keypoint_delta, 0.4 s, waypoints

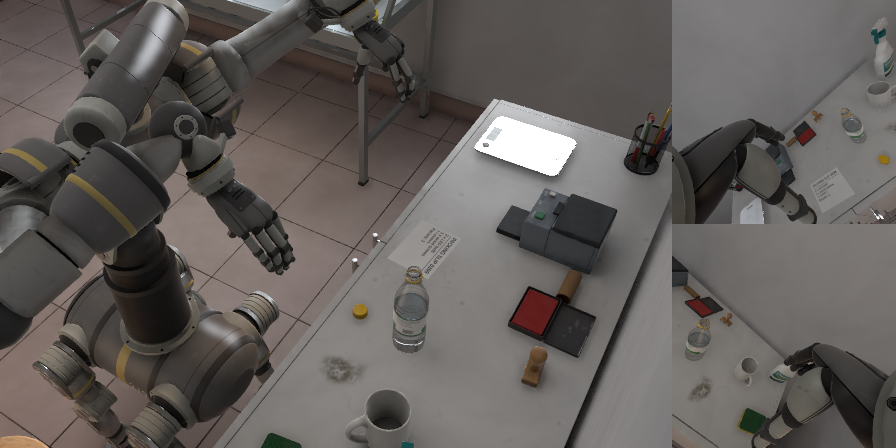R -129 685 638, 0 100 0, 84 0 -54, 81, tips 13 -10 103, 18 89 104, 3 90 105, -11 90 102, -24 88 86. L 58 656 982, 0 100 0, -84 0 54, 81, tips 13 11 103, 20 -89 104, 5 -89 105, -9 -33 57, -18 -32 52. Camera 1093, -2 71 70, 100 3 0

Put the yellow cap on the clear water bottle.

R540551477509493535517500548 L492568470513499478487500521t500484501i500515501m500516500r500499499l500500499
